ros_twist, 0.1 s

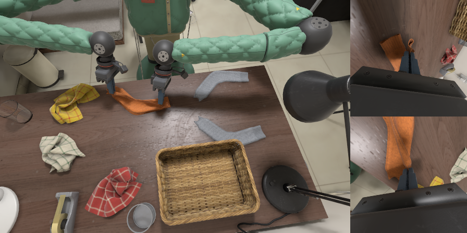R 549 -238 60, 36 -13 -92, 87 -31 39, 3. L 624 -22 60, 47 -17 -86, 81 -29 50, 3. Base. Camera 997 16 740, -40 2 -92, 9 100 -1

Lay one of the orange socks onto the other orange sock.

right_twist: {linear: {x: 0.000, y: 0.000, z: 0.000}, angular: {x: 0.00, y: 0.00, z: 0.00}}
right_gripper: {position: 0.003}
left_twist: {linear: {x: 0.000, y: 0.000, z: 0.000}, angular: {x: 0.00, y: 0.00, z: 0.00}}
left_gripper: {position: 0.000}
cmd_vel: {linear: {x: 0.000, y: 0.000}, angular: {z: 0.00}}
